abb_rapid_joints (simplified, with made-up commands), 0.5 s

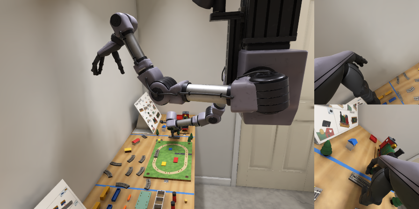R joints 12 26 59 -13 -75 96, 407 -613 888, -1 -1 -100, -14 -99 1, 20, tips 16 22 108, 23 71 110, 5 44 74, -11 40 66, -27 37 59. L joints 80 -22 71 162 115 -172, 623 -33 1485, 0 0 -100, -100 0 0, 96, tips 15 12 123, 26 -105 124, 5 -106 125, -16 -106 122, -40 -102 103. Torso joints 790. Base. Camera 240 815 1606, 19 -93 -30, -98 -18 -5
T_ROB_R: MoveAbsJ [11.8,26.1,59.0,-12.6,-74.5,95.6], v10, fine, tool0;
T_ROB_R: g_MoveTo 20.0;
T_ROB_R: Set_thumb [15.5,22.4,108.4];
T_ROB_R: Set_index [23.1,71.1,110.3];
T_ROB_R: Set_middle [5.0,43.6,73.9];
T_ROB_R: Set_ring [-11.3,40.2,65.7];
T_ROB_R: Set_little [-27.0,37.4,59.5];
T_ROB_L: MoveAbsJ [80.0,-22.2,71.2,162.2,115.2,-172.2], v10, fine, tool0;
T_ROB_L: g_MoveTo 96.0;
T_ROB_L: Set_thumb [15.0,11.9,123.1];
T_ROB_L: Set_index [25.9,-105.4,124.4];
T_ROB_L: Set_middle [5.0,-106.2,125.3];
T_ROB_L: Set_ring [-16.1,-106.3,121.7];
T_ROB_L: Set_little [-39.7,-102.0,103.2];
Set_torso [789.7];
Set_base [0.0,0.0,0.0];

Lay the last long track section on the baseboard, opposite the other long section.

T_ROB_R: MoveAbsJ [13.0,25.5,55.1,-13.7,-72.5,97.6], v40, fine, tool0;
T_ROB_R: g_MoveTo 19.8;
T_ROB_R: Set_thumb [15.3,22.2,108.5];
T_ROB_R: Set_index [23.1,70.8,110.2];
T_ROB_R: Set_middle [5.0,43.7,73.5];
T_ROB_R: Set_ring [-11.4,40.0,65.6];
T_ROB_R: Set_little [-27.0,37.4,59.6];
